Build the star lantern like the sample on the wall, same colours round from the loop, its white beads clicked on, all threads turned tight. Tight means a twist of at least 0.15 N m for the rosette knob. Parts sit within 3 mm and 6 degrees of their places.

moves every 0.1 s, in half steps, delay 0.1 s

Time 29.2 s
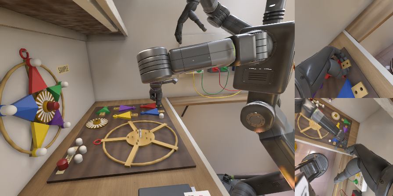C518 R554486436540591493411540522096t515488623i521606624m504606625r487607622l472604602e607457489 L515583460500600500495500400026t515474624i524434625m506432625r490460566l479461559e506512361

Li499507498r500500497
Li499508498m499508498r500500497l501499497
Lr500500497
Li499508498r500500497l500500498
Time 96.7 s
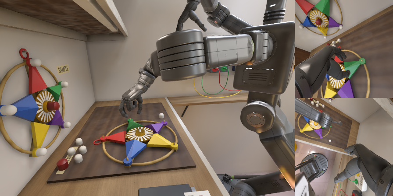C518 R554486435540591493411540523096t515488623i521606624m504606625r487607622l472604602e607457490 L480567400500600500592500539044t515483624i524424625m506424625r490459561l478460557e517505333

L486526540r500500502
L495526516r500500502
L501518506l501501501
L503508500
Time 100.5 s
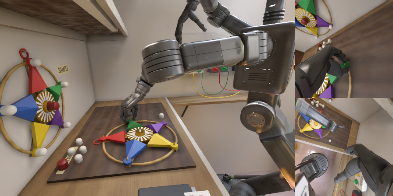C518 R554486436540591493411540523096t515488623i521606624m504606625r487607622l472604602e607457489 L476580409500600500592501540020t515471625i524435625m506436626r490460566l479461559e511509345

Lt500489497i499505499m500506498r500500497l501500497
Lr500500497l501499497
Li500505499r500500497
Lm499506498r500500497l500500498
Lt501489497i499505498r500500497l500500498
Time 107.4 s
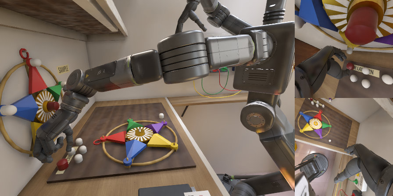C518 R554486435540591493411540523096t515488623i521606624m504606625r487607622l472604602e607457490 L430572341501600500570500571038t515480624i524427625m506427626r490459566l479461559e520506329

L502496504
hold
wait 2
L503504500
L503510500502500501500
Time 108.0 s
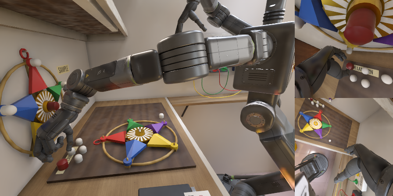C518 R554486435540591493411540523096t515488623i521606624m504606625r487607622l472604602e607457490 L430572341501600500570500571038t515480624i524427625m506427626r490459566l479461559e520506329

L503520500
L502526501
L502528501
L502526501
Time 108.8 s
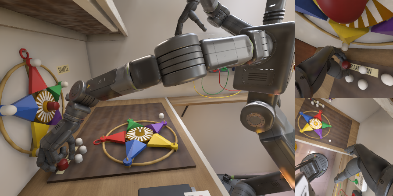C518 R554486435540591493411540523096t515488623i521606624m504606625r487607622l472604602e607457490 L430580341500600500570500571038t515480624i524427625m506427626r490459566l479461559e519507331

hold
Lt500495500i500505500m500506499
hold
Lt500495500i500505500m500506500
Lt500496500i500505500m500505500
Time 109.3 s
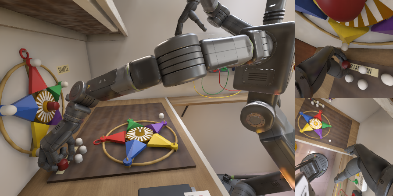C518 R554486435540591493411540523096t515488623i521606624m504606625r487607622l472604602e607457490 L430581341500600500570500571029t515475624i524431625m506432625r490459566l479461559e519507331

Lt500496500i500505500m500505500
Lt500501500i500505500m501500500
Lt500495499i500502500m500502499
Lt501486496i499504498m500506497r500500498l500500498
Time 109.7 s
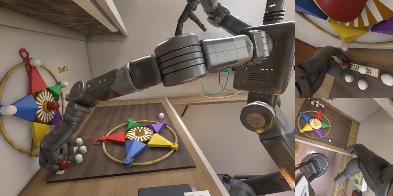C518 R554486435540591493411540523096t515488623i521606624m504606625r487607622l472604602e607457490 L430580341500600500570500571026t515476625i524436626m506434626r490459566l479461559e519507331

Lt502479494i499507497m500509496r500500497
Lt502484496i499506498m500508498r500500497l501500497
Lt501485496i499507498r500500497
Lm499508497r500500497l501499498
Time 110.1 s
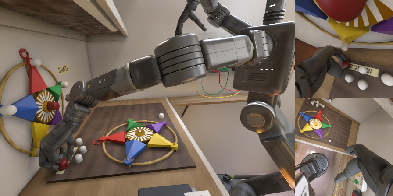C518 R554486435540591493411540523096t515488623i521606624m504606625r487607622l472604602e607457490 L430581341500600500570500571023t516473624i524435625m506435625r490460563l479460557e519507331

Lr500500497l500500498
hold
Lr500499497l500500498
hold
Lr500499497l500499498
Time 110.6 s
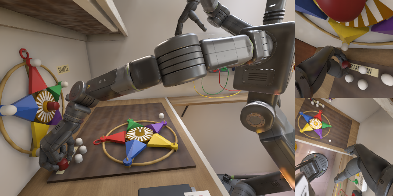C518 R554486435540591493411540523096t515488623i521606624m504606625r487607622l472604602e607457490 L430581341500600500570500571023t515473624i524435625m506435625r490460559l479460554e519507331

hold
Le496490505
Lr500499499l500499499
Le495490503
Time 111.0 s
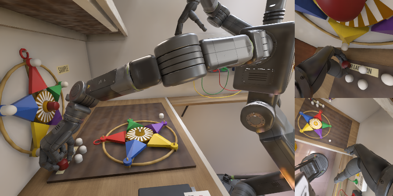C518 R554486435540591493411540522096t515488623i521606624m504606625r487607622l472604602e607457490 L430581341500600500570500571023t515473624i524435625m506435625r490459557l478459552e519507331

Le495492503
hold
Re499500494 Le495488506
hold
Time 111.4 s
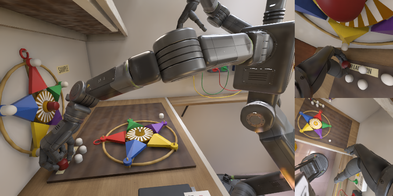C518 R554486436540591493411540523096t515488623i521606624m504606625r487607622l472604602e607457490 L430580341500600500570500571023t515473624i524435625m506435625r490458556l478458551e518505331

Le495488506
hold
hold
hold
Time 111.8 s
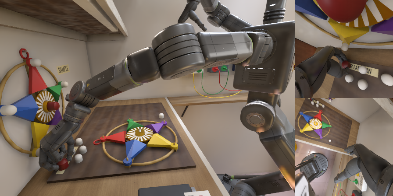C518 R554486435540591493411540523096t515488623i521606624m504606625r487607622l472604602e608457490 L430580341500600501570500571023t515473624i524435625m506435625r490458556l478458551e518503332

hold
L503490500
L504480501
L507464504
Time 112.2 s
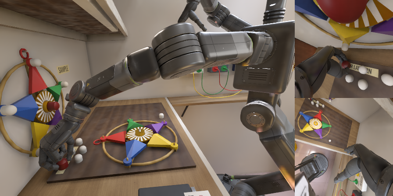C518 R554486435540591493411540523096t515488623i521606624m504606625r487607622l472604602e607457490 L430580341500600500570500571023t515473624i524435625m506435625r490458556l478458551e518503332

L514452509
L532444518
L552440532500502500500
L579448546500504500500t500483495i499508498r499499499
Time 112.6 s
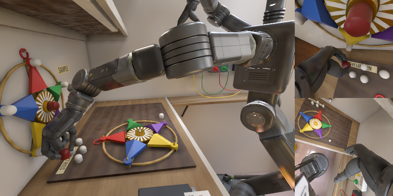C518 R554486435540591493411540523096t515488623i521606624m504606625r487607622l472604602e607457490 L434571343500600500570500571023t515473624i524435625m506435625r490458556l478458551e521503328

L598460560500504500500t500481495i498509498m500509497
L613478567500506500500t501479493i498510497m500510496
L620490572500506500500t501479494e532518470
L621498573498506499500e525516479
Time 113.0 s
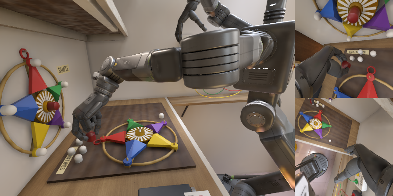C518 R554486435540591493411540523096t515488623i521606624m504606625r487607622l472604602e607457490 L454564355499600500573501569022t515472624i524436625m506435625r490457556l478458551e529506318

L621500576500506497500e516512487
L620502574500506497500
L612506568500506497500
L594512556
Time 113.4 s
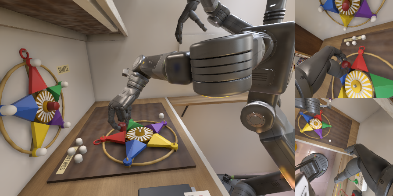C518 R554486435540591493411540523096t515488623i521606624m504606625r487607622l472604602e607457490 L477564369499600500575501566022t515472624i524436625m506435625r490457556l478458551e533508315

L571514542500504497500
L543516527
L521514515t501486496i499506498m501507497
hold
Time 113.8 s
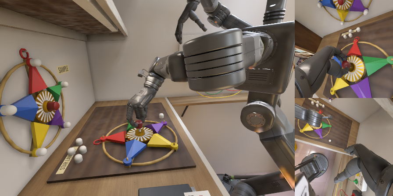C518 R554486435540591493411540523096t515488623i521606624m504606625r487607622l472604602e607457490 L490567376499600499577501564022t515473624i524436625m506435625r490457556l478458551e530507317

L503502503
Li499507498
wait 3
L499500502
L499504502503500500500
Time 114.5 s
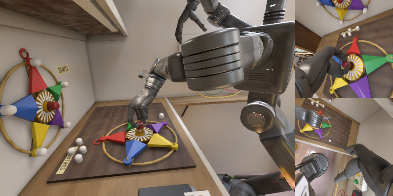C518 R554486435540591493411540523096t515488623i521606624m504606625r487607622l472604602e607457490 L490568376500600500577500564023t515473624i524435625m507435625r490457556l478458551e530506318

L500508500
L502508501
L502508501
L500508503
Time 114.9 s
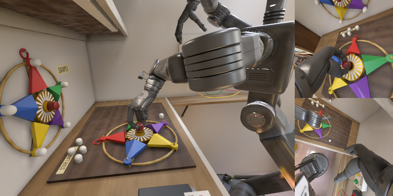C518 R554486435540591493411540523096t515488623i521606624m504606625r487607622l472604602e607457490 L490569376500600501577499564023t515473624i524435625m507435625r490457556l478458551e530507318

L502508501
hold
L502502501
Lt502483495i499508498m499509497
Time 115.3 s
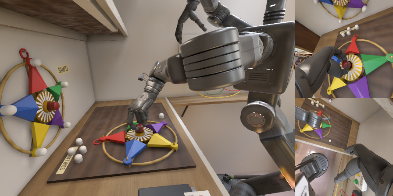C518 R554486435540591493411540523096t515488623i521606624m504606625r487607622l472604602e607457490 L490571376500600501577500564023t515473624i524435625m507435625r490457556l478458551e530506318

Lt502482495
L502500501t503480494i498509497m499510496
L502500501498504499500t503479493i498510497m500511496
L502502501500522500500
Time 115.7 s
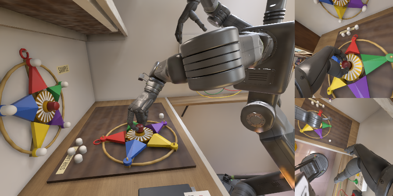C518 R554486435540591493411540523096t515488623i521606624m504606625r487607622l472604602e607457490 L490571376500600501577500564022t515473624i524436625m506435625r490457556l478458551e530506318

L502502501500546500500t502479494
L502502501500572500500
L502502501500592500500
L503500503499602502500
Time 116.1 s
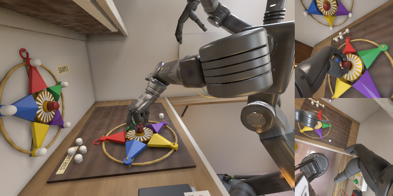C518 R554486435540591493411540523096t515488623i521606624m504606625r487607622l472604602e607457489 L490571376501600501594499533022t516472624i524436625m506435625r490457556l478458551e537508312

L503502503499604502500
L503502503500604500500
L504502501502604501500
L504500501502602501500
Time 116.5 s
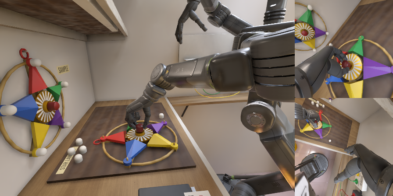C518 R554486435540591493411540523096t515488623i521606624m504606625r487607622l472604602e607457489 L490571376501600500593499464022t516472624i524436625m506435625r490457556l478458551e553506303

L502500501503598500500
L499502502503594500500
L499502502502598501500
L499502502500604503500
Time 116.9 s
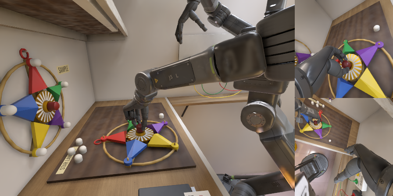C518 R554486435540591493411540523096t515488623i521606624m504606625r487607622l472604602e607457490 L490571376501600500552499415022t516472624i524436625m506435625r490457556l478458551e554499302

L499502502502608501500
L499502502502606501500
L499504502502606501500
L499502502500604500500t499480494m500510497
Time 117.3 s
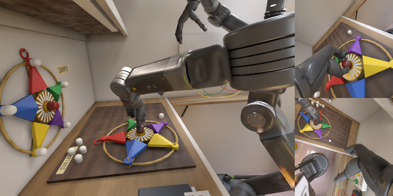C518 R554486435540592493411540523096t515488623i521606624m504606625r487607622l472604602e607457489 L490571376500600500483500402022t517472624i524435625m506435625r490457556l478458551e544504307

L499502502500600500500
L499502502500596500500
L499502502500582500500
L499502502497566500500
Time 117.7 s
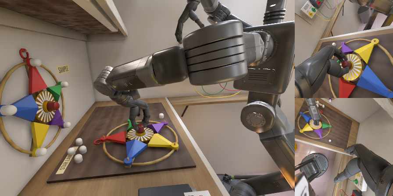C518 R554486435540591493411540523096t515488623i521606624m504606625r487607622l472604602e607457489 L490571376500600501426501433022t516472624i524435625m506435625r490457556l478458551e530504317

L499502502497540500500
hold
L499502502500504500500
hold
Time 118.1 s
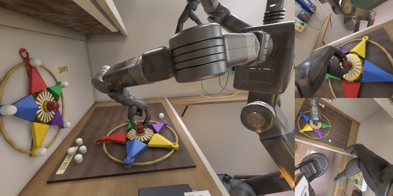C518 R554486435540591493411540523096t515488623i521606624m504606625r487607622l472604602e607457489 L490571376500600500412500452022t516472624i524435625m506435625r490457556l478458551e525504323

hold
L502496501t499488497i499506499m500507498
L503494503t500498500i500501500m500501500
Lt500501500i500499500m500499500
L503496503499496502500t500501500i500499500m500499500
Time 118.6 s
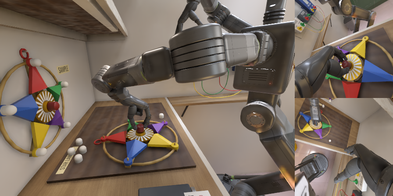C518 R554486435540591493411540523096t515488623i521606624m504606625r487607622l472604602e607457489 L490571376500600500412500453024t516473625i525434626m506434626r490457556l478458551e525504323

L503496503499478502500t500501500i500498500m500498500
L502496501500452500500t500502500i500498500m500497500
L502498501500424500500t500506499i500494499m500494499r500502502l500501502
L503498500500402500500t499506500i499495500r500501504l501502503
